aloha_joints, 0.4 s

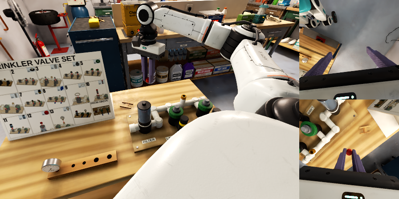R joints 95 70 -85 86 90 -100 101, 467 -465 145, 1 -1 -100, 100 10 1, 21. L joints 2 123 19 95 126 -105 15, 345 440 339, 0 0 -100, 0 100 0, 128. Torso joints 373. Base. Head -50 42. Camera 124 -64 489, 48 -57 -67, -77 -64 0
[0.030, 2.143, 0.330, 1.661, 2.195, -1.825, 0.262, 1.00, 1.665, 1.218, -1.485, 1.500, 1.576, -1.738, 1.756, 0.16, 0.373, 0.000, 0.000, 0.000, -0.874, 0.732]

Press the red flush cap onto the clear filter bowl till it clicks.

[0.031, 2.141, 0.329, 1.663, 2.194, -1.824, 0.263, 1.00, 1.752, 1.251, -1.443, 1.782, 1.688, -1.851, 2.024, 0.00, 0.373, 0.000, 0.000, 0.000, -0.872, 0.732]
